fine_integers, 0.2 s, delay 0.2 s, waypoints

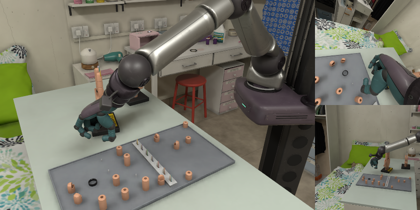R 650 336 117, 0 0 -100, 95 -31 0, 20, tips 17 23 106, 17 72 108, 6 44 74, -10 40 66, -21 39 60. Base. Camera 503 921 528, -3 -89 -46, -100 3 0
64980,33588,11716,25414,18460,-59,2011,1663,2257,10627,1678,7162,10777,614,4375,7392,-1005,4043,6609,-2147,3910,5971,0,0,0

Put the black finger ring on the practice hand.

66699,38239,2970,25780,17972,43,2036,1663,2233,10635,1678,7178,10783,612,4373,7326,-950,4066,6626,-2091,3903,5891,-57,-62,-1
